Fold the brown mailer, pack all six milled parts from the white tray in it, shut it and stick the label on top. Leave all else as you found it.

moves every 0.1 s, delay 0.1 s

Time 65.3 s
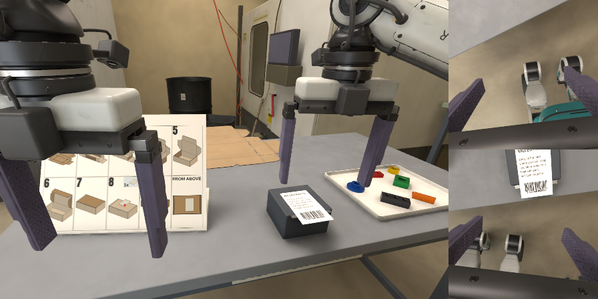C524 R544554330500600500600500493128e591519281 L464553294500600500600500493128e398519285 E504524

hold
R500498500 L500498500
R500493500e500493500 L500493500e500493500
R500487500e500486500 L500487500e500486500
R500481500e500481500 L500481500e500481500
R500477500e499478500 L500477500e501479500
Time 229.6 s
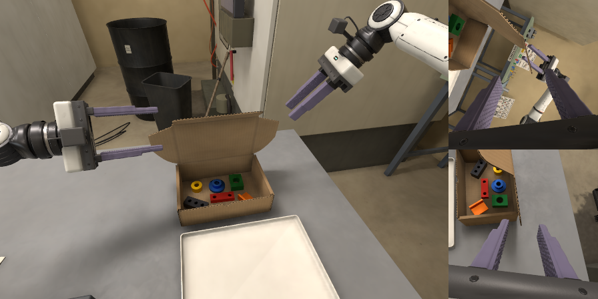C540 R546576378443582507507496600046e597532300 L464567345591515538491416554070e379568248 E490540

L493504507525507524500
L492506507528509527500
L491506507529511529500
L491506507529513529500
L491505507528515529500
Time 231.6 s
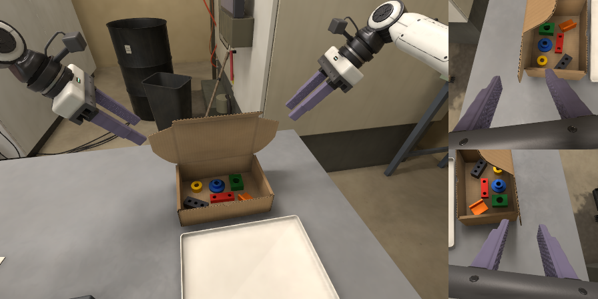C540 R546576378443582507507496600046e597532300 L449576355551580531543508410070e389547268 E490540

R487509486508496501500e527503484 L509513505501501500500
R481515483509496502500 L514521507503502501500e505507504
R477523491505497502500 L517524508503503501500e506509503
R476529500 L517525508503503501500e508510505
R478530504500500500500 L514524508503502501500
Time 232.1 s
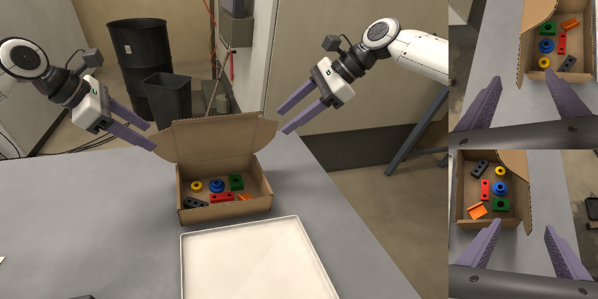C540 R538582373441580513502486599070e605535295 L454584358551580532540511409070e391550270 E490540

R484522503 L511517506502502500500
R492511501 L506508502501501500500
hold
hold
hold
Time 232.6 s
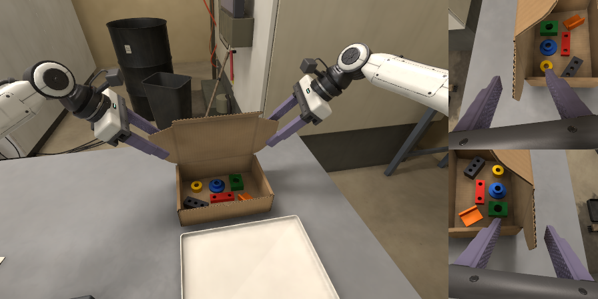C540 R531592374441580512502486599070e602539297 L459591360551579533537514408070e394554271 E490540

R500499500500500500460 L500500500500500500460
R500499500500500500460 L500500500500500500460
R500500500500500500460 L500500500500500500460
hold
L500500500500500500460
R500500500500500500460 L500500500500500500464
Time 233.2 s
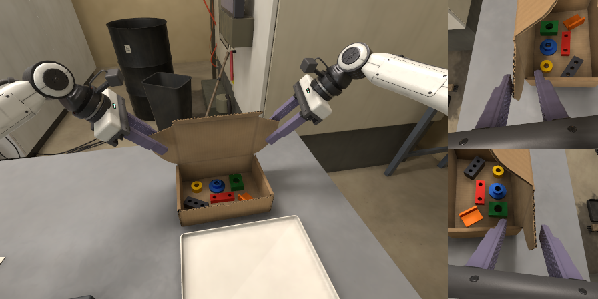C540 R531592374441580513502486599043e602539297 L459591360551579533537514408031e394554271 E490540

R500500500500500500468
hold
hold
hold
R498501498499503500500 L500500499500497499500
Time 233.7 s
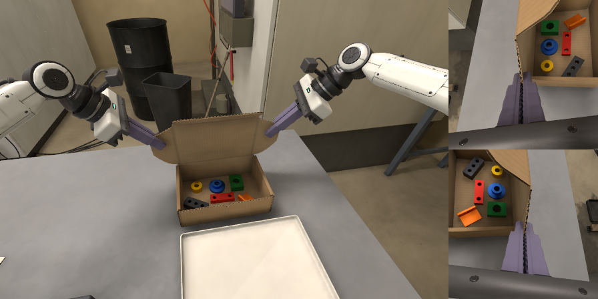C540 R531592374441580513502486599002e602539297 L459591360551579533537514408002e394554271 E490540

R495501496498511501500 L497501497499489498500
R490501493497519502500 L494501495499481497500
R485501491497526502500e515488489 L492501493498475496500
R483501490496530502500e511482490 L492501493497471496500e488504487
R483501490495530502500e503482496 L493500494497470496500
